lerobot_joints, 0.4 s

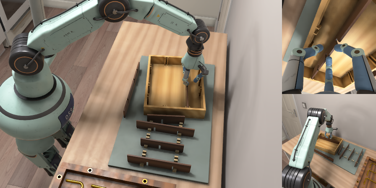R joints -20 50 68 -2 58 -166, 583 220 82, -1 -1 -100, -99 -13 1, 32, tips 0 -25 147, 21 12 146, -21 12 146. Torso joints 312. Base. Camera 578 -768 1024, -14 67 -73, 98 21 0
{"j1.pos": -20.5, "j2.pos": 49.8, "j3.pos": 68.0, "j4.pos": -2.1, "j5.pos": 58.4, "j6.pos": -165.9, "grip.pos": 23, "thumb_x.pos": 0.0, "thumb_y.pos": -25.0, "thumb_z.pos": 146.6, "index_x.pos": 20.8, "index_y.pos": 11.5, "index_z.pos": 146.1, "middle_x.pos": -20.8, "middle_y.pos": 11.8, "middle_z.pos": 145.9, "t1.pos": 311.7, "forward.pos": 0.0, "left.pos": 0.0, "turn_left.pos": 0.0}

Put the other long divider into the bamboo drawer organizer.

{"j1.pos": -21.3, "j2.pos": 37.9, "j3.pos": 87.4, "j4.pos": -2.4, "j5.pos": 50.7, "j6.pos": -162.8, "grip.pos": 29, "thumb_x.pos": 0.0, "thumb_y.pos": -27.4, "thumb_z.pos": 146.6, "index_x.pos": 24.8, "index_y.pos": 14.6, "index_z.pos": 146.6, "middle_x.pos": -24.9, "middle_y.pos": 14.3, "middle_z.pos": 147.0, "t1.pos": 311.7, "forward.pos": 0.0, "left.pos": 0.0, "turn_left.pos": 0.0}
